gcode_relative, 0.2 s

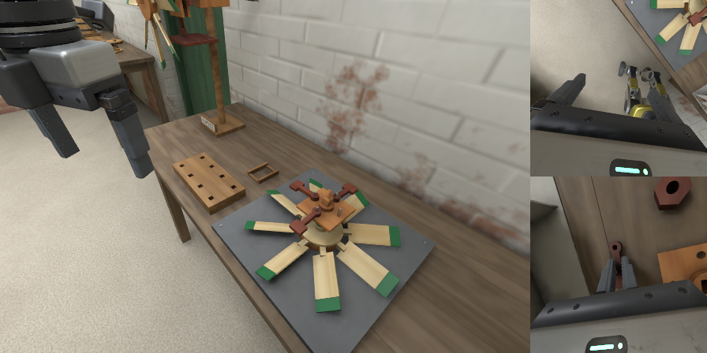R 270 -582 21, -3 43 -90, 81 -51 -27, 12. L 278 294 376, 0 0 -100, 0 -100 0, 110. Base. Camera 120 29 538, 73 26 -63, 34 -94 0

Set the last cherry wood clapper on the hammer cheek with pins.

T1 G91 G1 X0.0 Y0.0 Z0.0 A0.0 B0.0 C0.0 S0.0
